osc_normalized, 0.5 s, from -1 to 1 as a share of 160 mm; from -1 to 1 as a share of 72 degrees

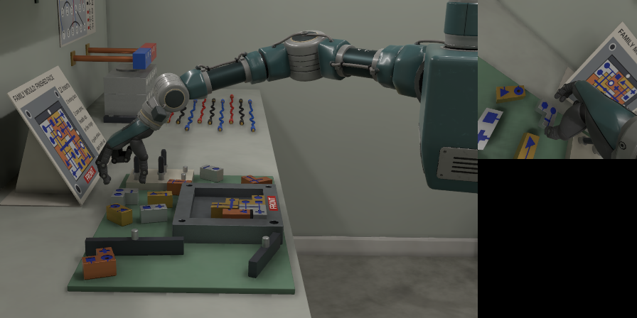R 737 -154 928, 1 0 -100, 96 29 1, 63, tips 15 8 125, 23 86 126, 6 86 125, -10 40 66, -22 39 60. Base. Camera 162 1100 1382, 23 -93 -29, -97 -25 2

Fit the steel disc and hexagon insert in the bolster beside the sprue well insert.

[0.006, -0.012, -0.186, 0.003, 0.010, 0.000, -0.33, 0.000, 0.000, 0.000, 0.000, 0.000, 0.000, 0.000, 0.000, 0.000, 0.000, 0.000, 0.000, 0.000, 0.000, 0.000, 0.000, 0.000, 0.000]
